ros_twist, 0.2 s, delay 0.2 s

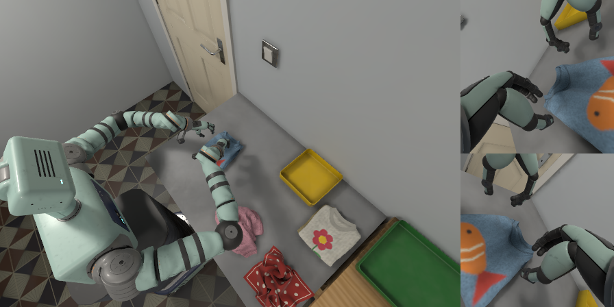R 575 -5 105, 14 3 -99, 88 46 14, 35, tips 13 16 104, 18 63 105, 3 63 105. L 576 125 105, 17 -3 -99, -91 37 -16, 34, tips 12 -16 104, 18 -63 105, 3 -63 105. Base. Camera 354 -458 983, 23 42 -88, 76 -64 -11

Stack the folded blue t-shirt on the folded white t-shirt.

right_twist: {linear: {x: -0.046, y: -0.006, z: -0.011}, angular: {x: 0.01, y: -0.13, z: -0.02}}
right_gripper: {position: 0.035}
right_thumb: {thumb_x: 0.000, thumb_y: 0.000, thumb_z: 0.000}
right_index: {index_x: 0.000, index_y: 0.000, index_z: 0.000}
right_middle: {middle_x: 0.000, middle_y: 0.000, middle_z: 0.000}
left_twist: {linear: {x: -0.050, y: -0.007, z: -0.011}, angular: {x: 0.02, y: -0.10, z: 0.02}}
left_gripper: {position: 0.034}
left_thumb: {thumb_x: 0.000, thumb_y: 0.000, thumb_z: 0.000}
left_index: {index_x: 0.000, index_y: 0.000, index_z: 0.000}
left_middle: {middle_x: 0.000, middle_y: -0.005, middle_z: 0.000}
cmd_vel: {linear: {x: 0.000, y: 0.000}, angular: {z: 0.00}}
